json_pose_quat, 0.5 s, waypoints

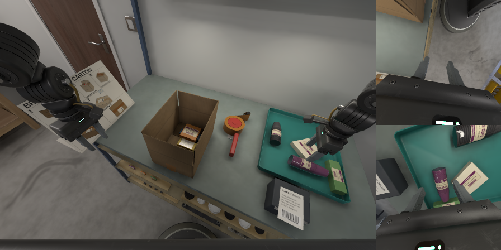R 426 -495 982, 1 0 -100, 89 -46 0, 70. L 398 297 1097, -5 -9 -99, -91 42 1, 44. Base. Head 0 49. Camera 128 -1 1492, 65 0 -76, 0 -100 0
{"right": {"position": [0.426, -0.495, 0.982], "rotation": [0.001, -0.855, -0.519, -0.003], "gripper": 0.070}, "left": {"position": [0.398, 0.297, 1.097], "rotation": [0.046, 0.539, -0.841, 0.026], "gripper": 0.044}, "base": [0.000, 0.000, 0.000], "head": [-0.001, 0.861]}

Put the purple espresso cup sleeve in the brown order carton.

{"right": {"position": [0.409, -0.544, 0.960], "rotation": [-0.002, -0.855, -0.519, -0.002]}, "left": {"position": [0.398, 0.298, 1.097]}, "base": [0.000, 0.000, -0.001]}
